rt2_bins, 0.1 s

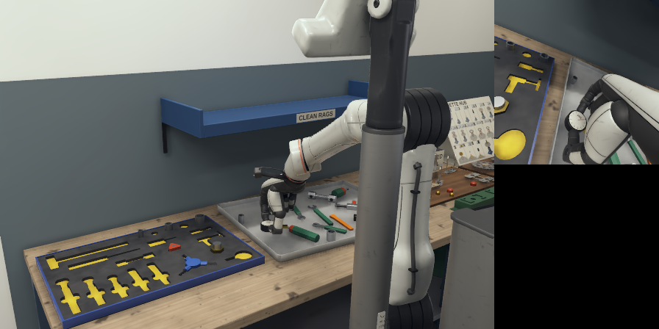R 580 -8 874, 3 12 -99, 98 -19 1, 23, tips 23 35 155, 24 95 156, 9 64 89, -14 61 79, -31 60 72. Base. Camera -508 545 1436, 87 -39 -29, -41 -91 -1

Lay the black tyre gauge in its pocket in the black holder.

0 127 130 128 127 128 116 239 128 128 128 128 128 128 128 128 128 128 128 128 128 128 128 128 128 128
